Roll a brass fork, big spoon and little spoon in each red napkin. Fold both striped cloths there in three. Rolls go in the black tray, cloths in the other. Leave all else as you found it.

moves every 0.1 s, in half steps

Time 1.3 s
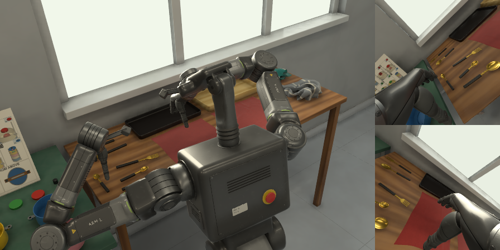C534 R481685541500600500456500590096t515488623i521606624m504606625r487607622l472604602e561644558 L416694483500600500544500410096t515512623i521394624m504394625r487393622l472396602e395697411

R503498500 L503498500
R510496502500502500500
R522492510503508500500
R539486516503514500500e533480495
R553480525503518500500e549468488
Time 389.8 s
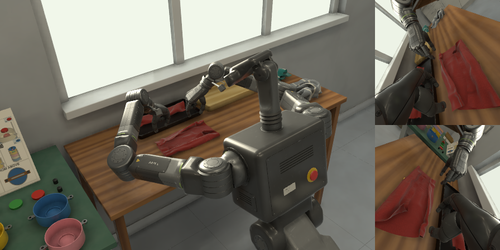C534 R496717599494599511407499462025t515519624i515575626m506544574r490540566l479539559e591691588 L458717574492599510431502428026t514481625i515425625m506456574r490460566l479461559e437689480

R508512490494490508500 L500508503503506494500
R509516489494486511500 L500510503505508493500
R511520488492482512500 L498512504506510492500
R511522488492480512500 L500514503506510492500
R509524489494484511500 L500516506506510492500
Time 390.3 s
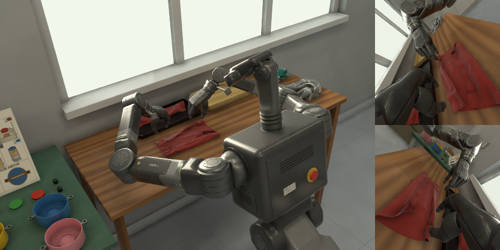C534 R498722596484599503414488451025t515519624i515575626m506544574r490540566l479539559e595697587 L458720575499599514426509433026t514481625i515425625m506456574r490460566l479461559e438692480

R508526490495488510500 L500516506506510492500
R504528496 L498514504506510492500
R500528500499498501500 L499516501505510493500
R495524507 L500516500
R491518514 L503518500
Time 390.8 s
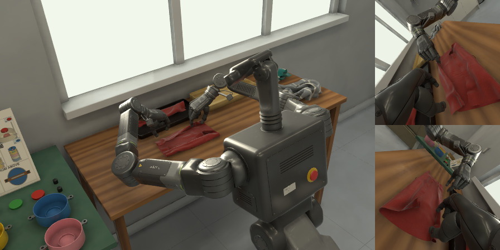C534 R497729597481598500416484448025t515519624i515575626m506544574r490540566l479539559e596702586 L458725577506598517422515439026t514481625i515425625m506456574r490460566l479461559e439696481

R488508519 L503516500
R485502522 L501516499
R486498521 L500514497
R488498519 L500514497
R489496515 L501510499e500500500
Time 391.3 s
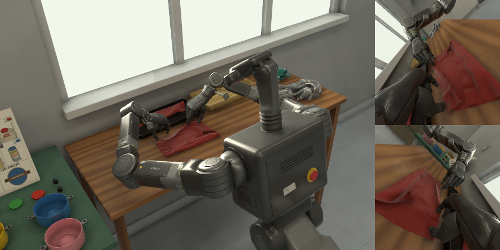C534 R494730602481598500416484448025t515519624i515575626m506544574r490540566l479539559e590702585 L458729577506598517422515439026t514481625i515425625m506456574r490460566l479461559e439699481

R494496511 L501506499
R496498504
R500498500
R501498499
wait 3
L503494497501500499500
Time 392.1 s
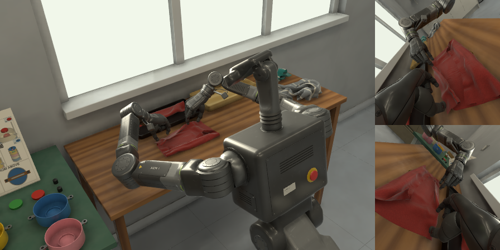C534 R493730603481598500416484448025t515519624i515575626m506544574r490540566l479539559e588701585 L458730577506598517422515439026t514481625i515425625m506456574r490460566l479461559e439698480

R500498500 L504492496
L504490496
R500498500 L505492493
R500498500 L506496492
R500500500 L506502492
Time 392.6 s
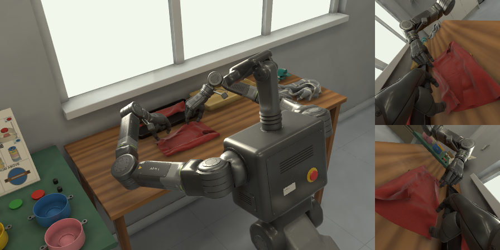C534 R493730604481598500416484448025t515519624i515575626m506544574r490540566l479539559e588701585 L459728576506598518422516439026t514481625i515425625m506456574r490460566l479461559e439698479

R500498500500498500500 L503506494
R500498500 L502506496
L501504499500502500500
hold
hold
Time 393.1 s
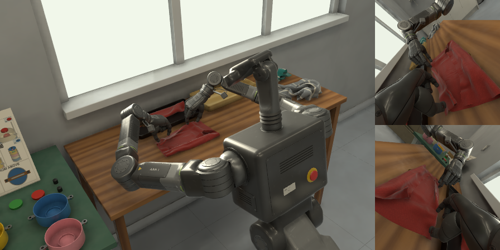C534 R492730604481598500417484447025t515519624i515575626m506544574r490540566l479539559e587701585 L459730575507598518422516440026t514481625i515425625m506456574r490460566l479461559e439699479

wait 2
R501500499 L501498499
L501500499
R500502497
L501500499
R500500497 L501500499
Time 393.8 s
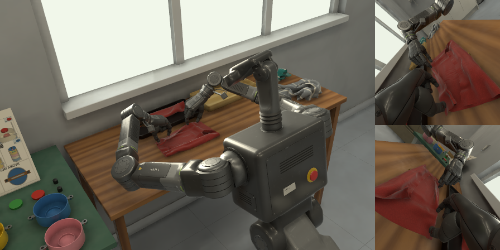C534 R492731604481598500417484447025t515519624i515575626m506544574r490540566l479539559e587701585 L459730575507598518422516440026t514481625i515425625m506456574r490460566l479461559e439699479

R501500499 L501502499
hold
R501502499 L500500500
L498502504
L495502507t501501500
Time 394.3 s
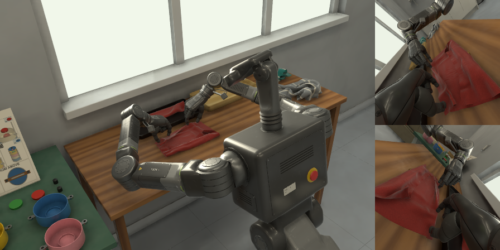C534 R492731604481598500417484447025t515519624i515575626m506544574r490540566l479539559e587701585 L459731576506598518422516440026t515481625i515425625m506456574r490460566l479461559e439699479

R500500500t501499501 L492502510
L492500510
R500502500 L492500510
L492500510t498502500
R500502500 L491498511
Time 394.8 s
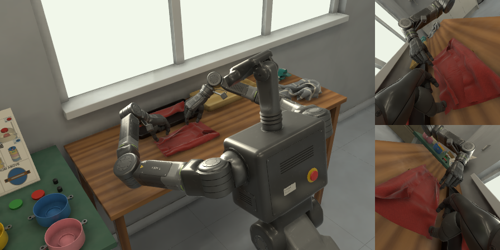C534 R492731604481598500417484447025t515519625i515575626m506544574r490540566l479539559e587701585 L457731578506598517422516440025t516481624i515425625m506456574r490460566l479461559e440699482

R500500500t500498500 L491498511
L492498510t498502500
L494498508
L492498510
R503500500 L492498510
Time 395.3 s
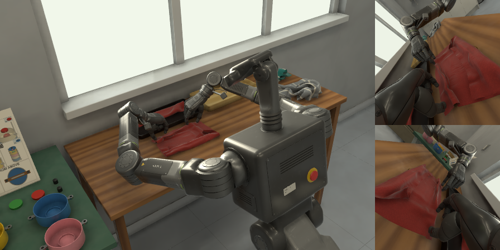C534 R492731604481598500417484447026t516518625i515575626m506544574r490540566l479539559e586701585 L455731581507598517422516440026t515482624i515425625m506456574r490460566l479461559e442698485

L492498510
Rt499499499 L494498508
L497498506
hold
R501498499
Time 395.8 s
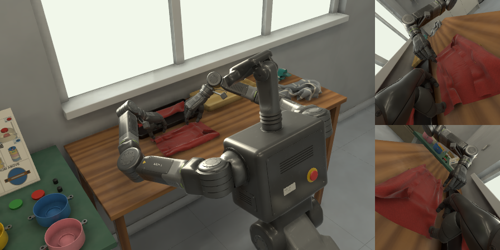C534 R492731604481598500417484447025t515519624i515575626m506544574r490540566l479539559e586701585 L453731583507598517422516440027t515482624i515425625m506456574r490460566l479461559e443697487

hold
hold
R501498499501500499500t499499501 Lt500500501
R500498497500498497500 L501500499500502503500
R500498497503496494500 L503500497497506506500t500499500
R500500497503496494500 L503500497495508507500
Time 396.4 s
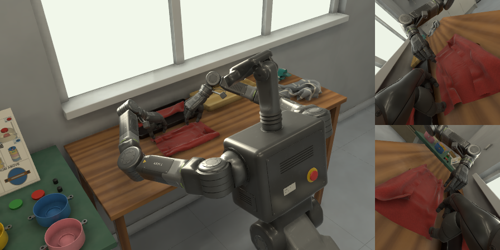C534 R492731604484599501417487445026t514518625i515575626m506544574r490540566l479539559e585700585 L453731582505599516420513442026t514481625i515425625m506456574r490460566l479461559e443697488

R501500499505494493500 L503500497495510507500
R500500497506494492500 L503500497495510507500t501500500
R500500497506494492500t501500500 L503500497494510508500
R500500494506494492500 L503500497495510510500
R502498496505494493500 L503500497495510510500
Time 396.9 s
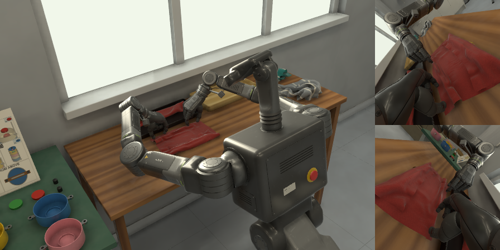C534 R492731604491599505420495441026t515518625i515575626m506544574r490540566l479539559e582698585 L454732582499599512414505448026t515481625i515425625m506456574r490460566l479461559e445694492

R502498496505494493500 L503498497495508507500t500501500
L503498497497506506500
R500500497503496497500 L503498497498504504500
hold
L503498497
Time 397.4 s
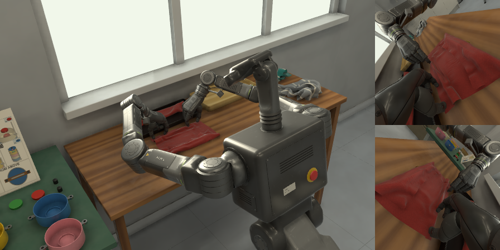C534 R492732604493600507421499438026t515518625i515575626m506544574r490540566l479539559e580696584 L454732582496599510412501452026t515482625i515425625m506456574r490460566l479461559e446693493

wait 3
L501498499500502500500
L501500499
R501500499i500500499 L501500499
R501502499 L501502499
Lt500499500
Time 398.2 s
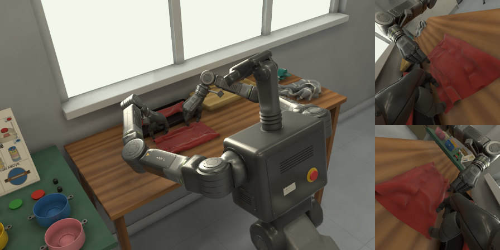C534 R492732604493600507421499438026t515518625i515575625m506544574r490540566l479539559e580696584 L454732582496599510412501453027t515482624i515425625m506456574r490460566l479461559e446693494

R501502499 L501504499
Rt500501500i500500501
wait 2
Rt500502500i500498500
R500502497t501507499i501494499m500500499r500500499l500500499 L501502499t500494499i500505499m500500499r500500499l500500499
Rt501509499i501492499m500500497r500500497l500500497 Lt501492499i501507499m501500497r500500497l501500497
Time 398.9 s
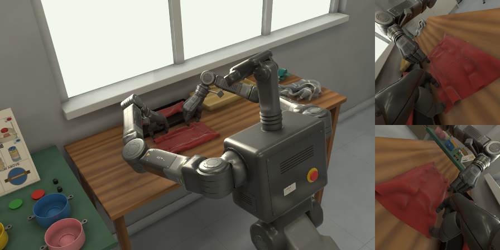C534 R492732604493600507421499438024t515520624i515573625m506544574r490540566l479539559e580697584 L454732582495599509412500452026t515482624i515426625m506456574r490460566l479461559e446693494

R499500496i501493499 L503502500
Rt500506499i500495499m500500497r500500497 Lt501493499i500504500m500500497r500500497
R499500496i500496499m500500497r500500497l500500498 L504500499i500503500m500500497r500500497l500500498
Rt500504500i500496500m500500497l500500498 L504500499t500495500i500503500m500500497l500500498
Ri500497500m500500497r500500497l500501498 L504498499t500496500i500503500m500500497r500500497l500500498
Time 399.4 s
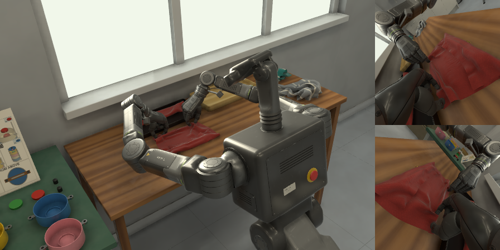C534 R492732603493600507421499438011t515528623i516565624m506544569r490540561l479540555e580697584 L454732582496599509412501453014t515473623i516433624m506456569r491460561l479461555e447693494

R500500497t500503500i500497500m500500497l500501498 L504500499t500496500i500503500m500500497l500499498
Rm500500497r500501498 Lt500496499i500503499m500500497r499499498
R499500499t500501500i500499500m500501499 L503500500i500503500l500499499
R499500499t500499500i499501500m500500501r499501500 L503500500t500499500i499500500r500499499
Rm500500502r499501501l500500501 Lt500498500i500501500m500500501r500499500
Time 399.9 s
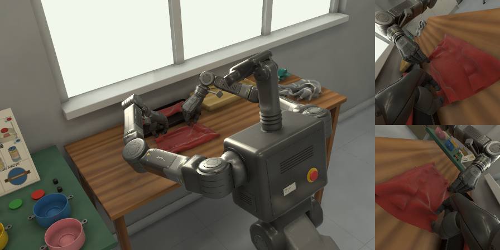C534 R491732603493600507421499438008t515530623i516563624m506544566r490541559l478541553e580697584 L455732583496599509412501453008t515469623i516437624m507456565r490459558l478460553e447693494

R500500497t500498501i499502501m500499503r500500502l500500502 Lt500498500i500501500
Rt500497501i500503501m500500505l500500503 L503500500i500501500
Rt500496501i500503501r500498504l500500503 Lt500500501i500500501
Rt500498501i500501501m500500503r500500503l500499502 Lt500498500i500502500l500500501
Rm500500502r500500502l500500502
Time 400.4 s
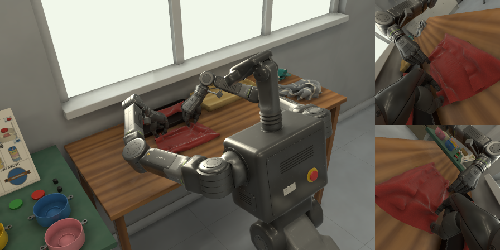C534 R491732603493600507421499438011t515528624i515566625m507543572r490540563l478540557e580697584 L455732583496599510412501452006t515468623i516438624m507456566r490458559l478460553e447693495

R500502497t500500501m500500503r500500503l501499503 L504502499t500496499i500503499
Rt500506499i500495499m500500501r500500502l501499501 Lt500498500i500502500
R500502497t501507499i501494499m500500498r500501498l501500498 L504500499i500501500
Rt501505499i500496499m500500497r500500497 Lt501500501i500499501m500500501r500500501
Rm500500497r500500497 Lm500500502r500500502l501500501
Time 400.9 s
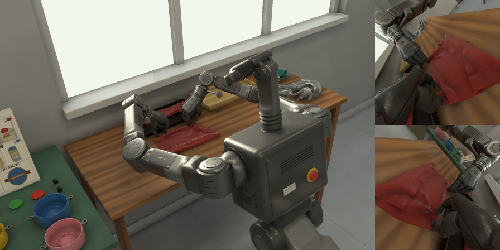C534 R491732603493600507421499438003t515534624i516561625m507543571r490540563l479540557e579697584 L455732583496599510412501452004t515467624i516440625m507456566r490458559l478459554e447693495

Rr500500499 Lm500500503r500501502l501501502
Rt500499500i500501500 Lm500500503r500501502
Rm500500501r500500501 Lr500500502l500500502
Rl500500501 Lm500500502r500500502l500500502
R499500499t500498501i499502501m500500504r500500504l500499503 Lt500501501i499499501m500500505r500501504l500501504
Rt501500500i500501500 L503500500t501498500i500501500l500501503
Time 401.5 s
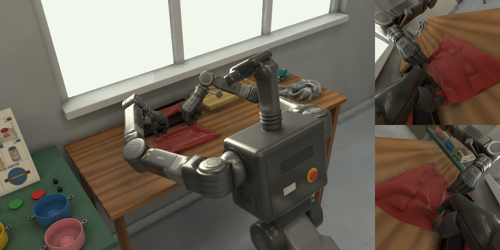C534 R491732603493600507421499438004t515533624i515562625m507543572r490540565l479539558e579697584 L455732583496599510412501453004t515467624i516440625m507456573r490460564l479461559e447693495

Rt501504499i501496499m500500501r499500500l500500501 Lt501493498i501506498m499500500r500500499l500500499
Rt501506499i501494499m500500497r500500497l501500497 Lt501494499i501505499m500500497r500500497l501500497
R500500497t500505499 Li500503499
Rm500500497r500500497l501500497 L504500499t500496499i500502499m500500497r500500497l501499498
Rt500503499i500498499m500500497r500500497l500500498 Lt500496499i500503499m500500497l500499498
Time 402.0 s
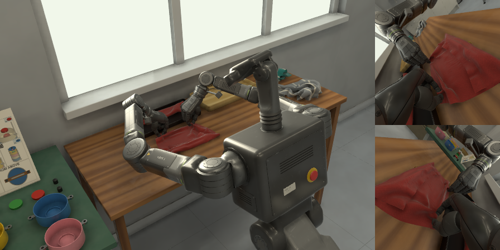C534 R490732603493600507421499438000t515538623i516556624m507543570r490540562l479539556e579697584 L456732583496599510412501453000t515462623i516444624m506456570r490460561l479460556e447693495

R500500497i500498499m500500497l500500498 L504500499m500500497r500500497l500500498
Rt500502500m500500497r500501497l500501498 Lm500500497r500499498l500500498
Rm500500497 Lm500500497r500499498l500499498
R501500499m500501498l500501499 Lt500497499
Rm500501498r499501499l500501499 Li500502499m500499498r499499499l500499499
Rt500502500i500498500 L501500499
Rr500501499 Lr500499499
Li500502500
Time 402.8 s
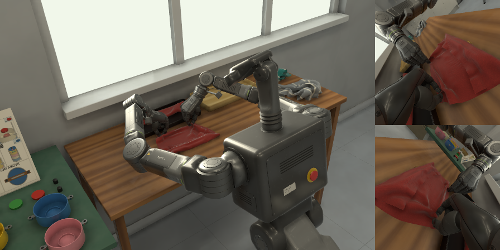C534 R490732602493600507421499438000t515539623i516556624m507544565r490542558l478541553e579697584 L456732583496599510412501453000t515460623i516445624m507455565r490458558l478459553e447693495

Rt500503499i500497499 L501502499
hold
L501500499i500502499
L503500500
R500500497
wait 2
R500500497
hold
L503500497
hold
L501500499
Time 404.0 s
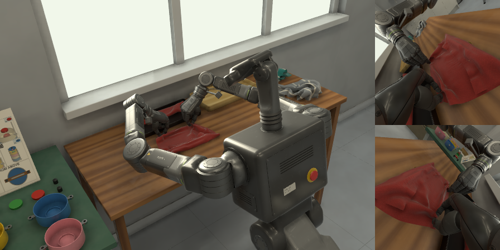C534 R490732602493600507421499438000t515539623i516555624m507544565r490542558l478541552e579697584 L456732583496599510412501453000t515460623i516445624m507455565r490458557l478459552e447693495

hold
L501500499
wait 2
R500494497t501504499i501495499 L501494499t501496499i501504499
R502488496t501505498m500501499r500501499l500500499 L500486500t501494499i501505499m500500499r500499499l500499499
R503476494503500500500t500506498i501494498 L500474500
R506468495i501494498 L499464499503498500500
R507462493503500503500m500500499r499500499l500501499 L500458494504498502500t501493498i501507498m500500499r499500499
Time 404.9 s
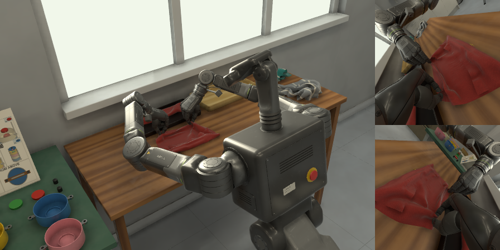C534 R490729602493599508421500438000t516539623i517555624m507545564r490543557l478541552e580695585 L456729584496599510412501452000t515460623i517445624m507455564r490457557l478458552e447692495

R510462491503500503500 L502456490t500496499i500504499
R512462486506502503500 L506458486503498503500t500499500i500502500m500500501r500500501l501501501
R514464482506504503500 L509460483506496503500t500498499m500501503r500501502
R515466481504506504500 L511460479507496505500r500501503l501501502
R517466480504506504500 L512460478506496503500t500497499i500503499m500501503
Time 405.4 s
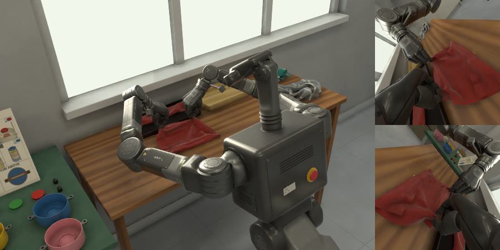C534 R493721599491599512420500440000t516539623i517555624m507545563r489543556l478542551e585694586 L457720581493599513413501450000t515460624i516445625m507456565r490458558l479459552e443689490

R517466480506506503500 L512462478506496503500
R518468478506506503500 L514464477506496503500r500500501l500500501e483488475
R520470477506506503500 L516466472506498503500
R520472474504504504500 L519470470506498503500
R521476473506504503500e528492504 L519474467506500503500
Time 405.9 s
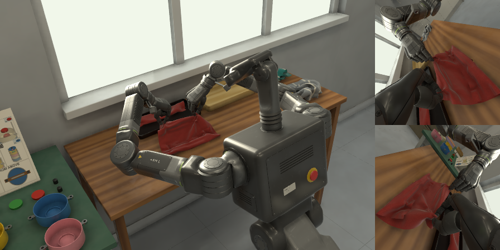C534 R497712594488598517417500444000t516539623i517555624m507545563r489543556l478542551e592693588 L461710575489598518415501448000t515460624i516445625m507456567r490458560l478459554e439687484

R521478470507504505500 L520476466506500503500
R523480469507504505500 L520476466506500503500
R523482469506502503500 L520478466507500505500
R524482470506502503500 L521478467507500505500
R524482470507504505500 L523480466506500503500
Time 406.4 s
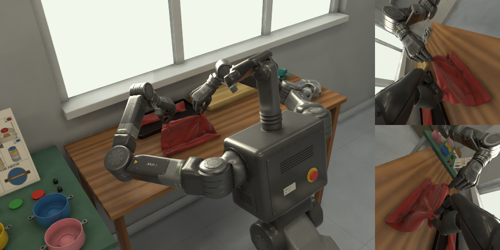C534 R502708587486596523416500446000t515540623i517555624m507545563r489543556l478542551e599691588 L465705568486596523415500448000t515460624i516445625m507456567r490458560l478459554e435687476

R524486467 L522484464506500503500
R524488467506502503500 L523488463506500503500
R523492469506500503500 L522492464506500503500
R521494473506500503500 L520494468504500502500
R515496478 L515496475504500502500
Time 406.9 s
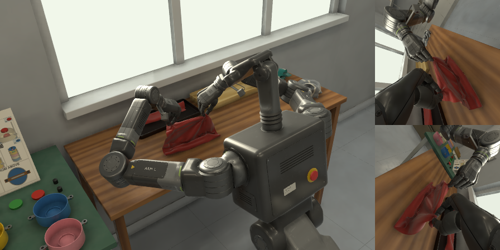C534 R507706580483595528415500448000t515540623i517555625m507545563r489543556l478542551e605691588 L470702559483595528415501448000t515460624i516445625m507456567r490458560l478459554e432687469

R512496484501500501500 L512496481
hold
R504498496
hold
hold
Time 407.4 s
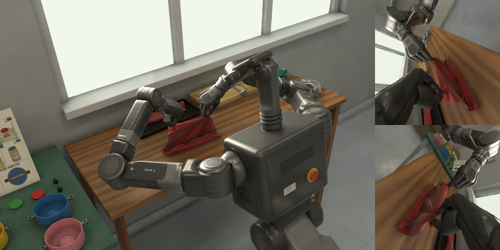C534 R509705577482594529415499448000t515540623i517555625m507545563r489543556l478542551e606691588 L472702557483594529415501448000t515460624i516445625m507456567r490458560l478459554e432687467

hold
R503500494 L505498493
R508502490503500500500 L508500488501500501500
R512504484 L512502481
R517504480 L515504475501500501500e495498483
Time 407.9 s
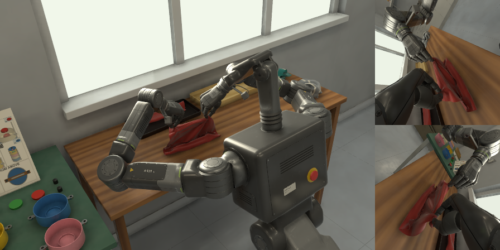C534 R511706575482594530415500448000t515540623i517555625m507545563r489543556l478542551e607692588 L474702554483594530415501448000t515460624i516445625m507456567r490458560l478459554e432688466

R517506477501500501500 L520504471503498503500e493498477
R518508475503500503500 L520506468e494500476
R518510475 L520508468503498503500
R518510475504498502500 L520512471
R518514475 L520516471503498500500
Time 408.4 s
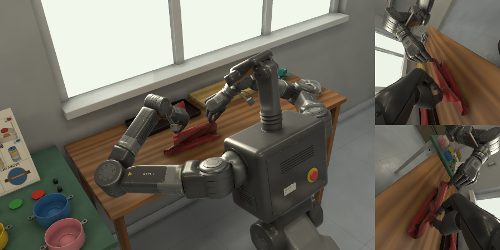C534 R515709570480593532415500447000t515540623i517555625m507545563r489543556l478542551e612693588 L478705547480593532415500447000t515460624i516444625m507456567r490458560l478459554e430688460

R517516477 L518520473
R515518478 L517520474501498501500
R515520481501498501500 L515522475501498501500
R515522481 L515524475
R514522482501498501500 L515526478501498501500
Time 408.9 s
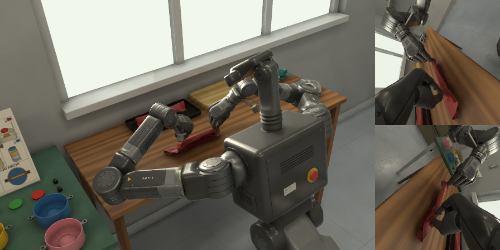C534 R518714565479592532416499446000t515540623i517555625m507545563r489543556l478542551e616696586 L482711541479592533416501445000t515460624i516444625m507456567r490458560l478459554e430691455

R514524482e516506497 L515528478
R512524484500498500500 L512528481500498500500
R511526485500496500500 L511530482
R509526486 L511530485
R509528489500496500500 L509532486
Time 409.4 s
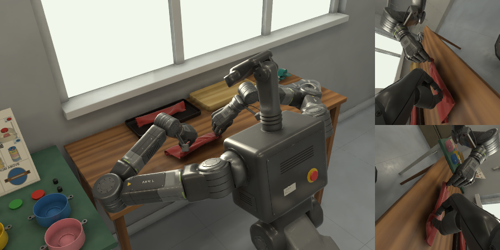C534 R521721561478592532417499445000t515540623i517555625m507545563r489543556l478542551e619699585 L485719537479592533417501444000t515460624i516444625m507456567r490458560l478459554e430694450

R508528490 L508532488
R506530492 L506534489
R506530492 L506534492
R506526495 L505532493
R504524496 L503528494e502506490
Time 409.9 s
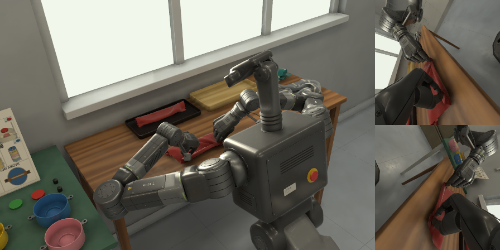C534 R522728560478592532417499444000t515540623i517555625m507545563r489543556l478542551e622702584 L486728535479592532417501444000t515460624i516444625m507456567r490458560l478459554e431698447

R503520497 L502524496
R501514499 L501514499
L501508499
hold
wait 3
L502498496
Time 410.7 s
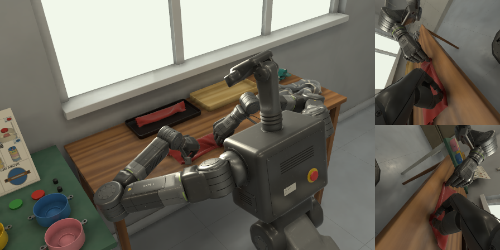C534 R522731559478592532417499444000t515540623i517555625m507545563r489543556l478542551e623704583 L487731535479592532417501444000t515460624i516444625m507456567r490458560l478459554e431699446

L505498493
L506498492
R500498497 L505498490
L506498489
L506498489
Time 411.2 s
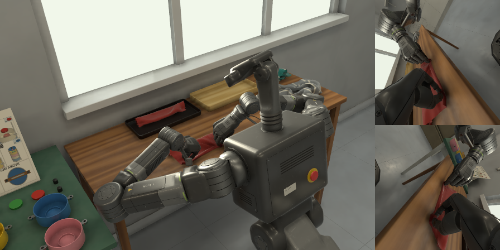C534 R522731559478592532417499444000t515540623i517555625m507545563r489543556l478542551e622704583 L487731534479592532417501444000t515460624i516444625m507456567r490458560l478459554e431699445

L508498490
L505498493
L504498496
L503498497
hold
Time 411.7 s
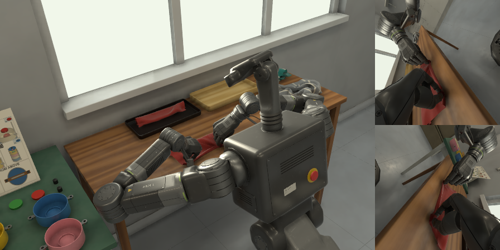C534 R522731559478592532417499444000t515540623i517555625m507545563r489543556l478542551e622704583 L489731532479592532417501444000t515460624i516444625m507456567r490458560l478459554e431699445

hold
R503498497 L502498496
R504498496t500503499i500496498m499500502r500500502l500499501 L502498493t500499500i500502499m500500502r500501502l501501501
R509498498t500497501i499502500m499498504r500499504l501498505 L500498492t500505501i500497500r500500502l500500502
R510498499t500493502i499505501m499499509r501498508l501498505 L498498491t500506501m500500502r500500502l500500502
R510498499t500488501i499509501m500499505 L496498490t500511500i499492500m500500502r500500502l500500502
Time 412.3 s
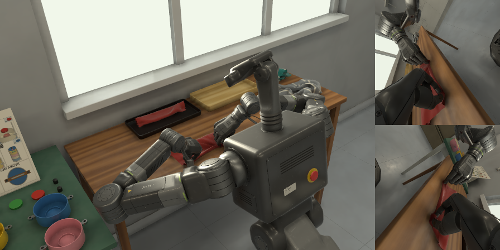C534 R523731559478592532417500444000t515537624i516557625m506543567r490541560l478540555e624704583 L488731531479592533417501444000t515463624i516443625m507456569r490459562l478460556e431698443

R509498498t500494501i499505501m500500503r500499505 L498498491t500504500i499497500m500500502r500500502
Rt500494500i500506500m500500502l500500502 Lt500506500i499493500m499500502r500500502l500500502
Ri500503500r500500502 L500498497t500504500m499500502r500500502
R501498499m500500502r500500501 Lm500500502
Rm500500502l500500502 Lm500500502l501501501
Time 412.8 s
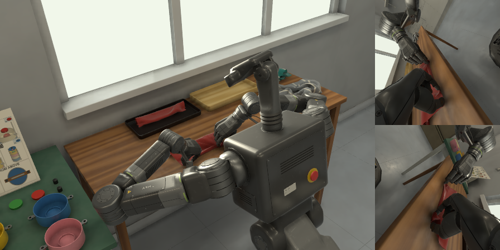C534 R524731559478592532417500444011t515528624i516565625m506543572r490540566l478540557e625703582 L488731530479592533417501444011t515471624i515435625m506456572r490459565l478460558e431698442

Rm500500502 Lr500501501
Lm500500501
Rl501499501
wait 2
R503490500t500499500i500501500 L501490499t500501500
R503482500499498499500t500497500i500503500 L500482500t500503500i500498500
R504472499 L499472501497500500500
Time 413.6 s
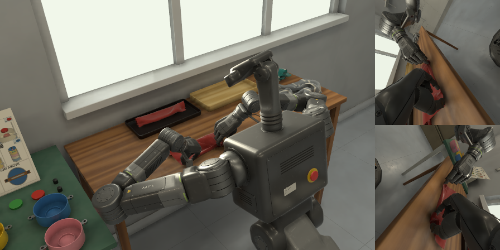C534 R524729559478592531418500443013t515527624i516567625m506543574r490540566l479539560e625703583 L488729530479592532417501444013t515473624i515434625m506456574r490460566l479461559e430697442

R506466500494500497500 L497468503494500497500t500503500i500497500
R506460503493506495500t500497500i499503500 L494462503493496495500t500502500i500497500
R502456509490512495500 L491460505495492494500t500503500i500497500
R501458513490520495500t500496500i499504500 L487460509493484493500i499497500
R501462516488526495500t500498500i500502500 L484464512490476492500t500503500i499497500
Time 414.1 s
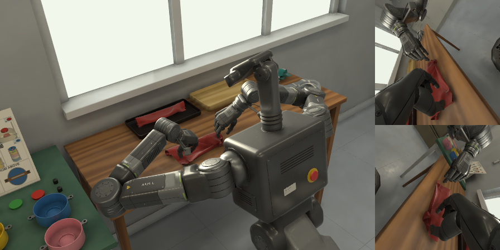C534 R525720561483595527414499450019t515523624i515571625m506544574r490540566l479539560e623698584 L486721531481594527420501440019t515477624i515429625m506456574r490460566l479461559e430694445

R499464517486530494500t500497500i500503500 L481466512489470491500t501503500i500497500
R496466520486532494500 L478466514489470491500t500503500i500497500
R496472520488534495500t500496500i500503500 L477472516492470491500t500503500i500497500
R496480517487534498500t500498500 L478476517492470491500t500503500i500497500
R496488514490534501500t500496500i500503500 L482484513495470491500
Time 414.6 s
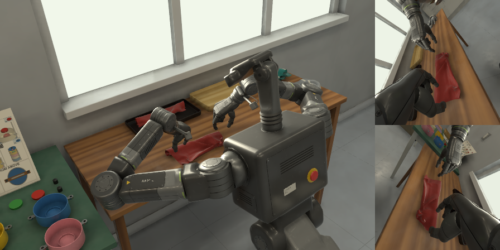C534 R524713565494598518402498478026t515519624i515575626m506544574r490540566l479539560e619694586 L480713535484598513440501420027t515482624i515424625m506456574r490460566l479461559e429691450

R496490514491534502500t500498500 L485488511498470491500t500503500i500498500
R497494511490532504500t500497500i500503500 L487494509499470490500i500498500
R497496511490532504500 L485494511501468489500t500503500i500498500e500494497
R496498514489534502500t501497500i500503500 L484496512499468490500i500498500
R496498514490534504500 L484496512499468490500t500503500i500497500
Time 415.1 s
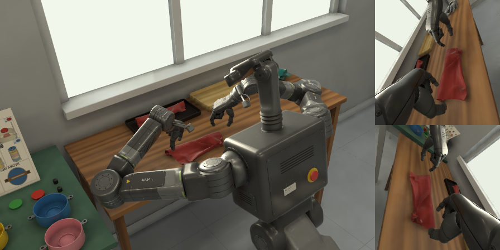C534 R523712569496599510400495507031t515515624i515579626m506544574r490540566l479539560e618694586 L476712538490599508464504407031t515485624i515421625m506456574r490460566l479461559e429689450

R496500514490534504500t500497500i500503500 L487498512499470490500
R497500511490534504500 L487498512499470490500t500502500i500498500
R497500511490534501500t500497500i500503500e491498502 L485500511500470492500t500502500i500498500
R495502512491534502500e489498502 L485500511500468492500t500502500i500498500
R494504511494534503500t500498500e484500503 L485502511500468492500t500502500i500498500
